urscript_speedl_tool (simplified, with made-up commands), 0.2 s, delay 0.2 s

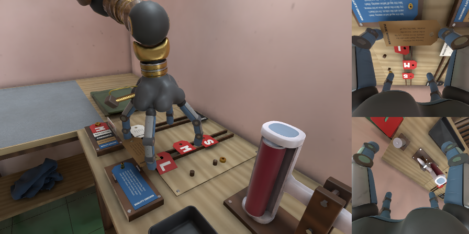R 311 49 141, 0 100 0, -48 0 87, 195, tips 0 -110 179, 109 0 179, 0 109 179, -109 0 179. L -28 297 457, 9 99 6, -98 8 20, 176, tips 0 101 179, 98 -1 179, 0 -95 179, -94 0 180. Camera 365, 1 45 89, 100 -3 0

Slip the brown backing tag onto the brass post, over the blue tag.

right: speedl(in_tool([0.000, 0.000, 0.000, 0.00, 0.00, 0.00]), a=5)
right: rq_move(0)
right: set_thumb([0.000, 0.000, 0.000])
right: set_index([0.000, 0.000, 0.000])
right: set_middle([0.000, 0.000, 0.000])
right: set_ring([0.000, 0.000, 0.000])
left: speedl(in_tool([0.099, -0.001, 0.010, 0.00, 0.00, 0.00]), a=5)
left: rq_move(28)
left: set_thumb([0.000, 0.000, 0.000])
left: set_index([0.000, 0.000, 0.000])
left: set_middle([0.000, 0.000, 0.000])
left: set_ring([0.000, 0.000, 0.000])
